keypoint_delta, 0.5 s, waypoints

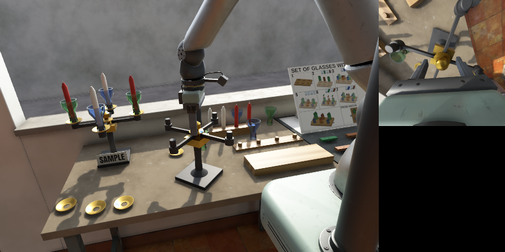R -1 301 690, 0 100 0, -20 0 -98, 71. Base. Camera 488, -3 40 92, 100 7 0

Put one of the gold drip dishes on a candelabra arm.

R499477500501501508499501492 B500500500
